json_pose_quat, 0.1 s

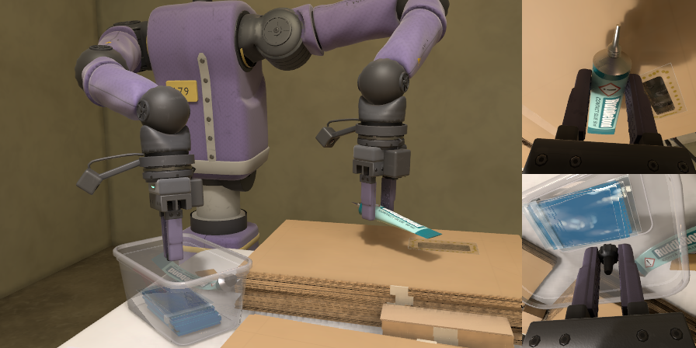R 404 123 79, 10 8 -99, -71 -69 -13, 15. L 237 361 109, -1 -2 -100, -82 57 0, 28. Camera 957 448 284, -93 -34 -17, -34 94 -2
{"right": {"position": [0.404, 0.123, 0.079], "rotation": [0.058, -0.919, 0.389, -0.031], "gripper": 0.015}, "left": {"position": [0.237, 0.361, 0.109], "rotation": [0.008, 0.464, -0.886, 0.004], "gripper": 0.028}}

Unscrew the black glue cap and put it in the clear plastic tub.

{"right": {"position": [0.405, 0.125, 0.061], "rotation": [0.059, -0.919, 0.389, -0.032], "gripper": 0.013}, "left": {"gripper": 0.025}}
